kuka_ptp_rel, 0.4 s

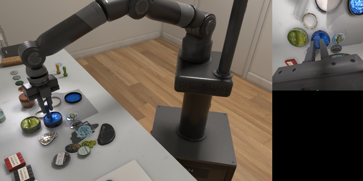R joints -47 63 -5 49 4 69 80, 598 549 824, 0 -1 -100, -60 -80 1, 15. Camera 141 1167 1381, 16 -81 -56, -98 -19 0

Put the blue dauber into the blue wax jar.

GRIP(52.3)
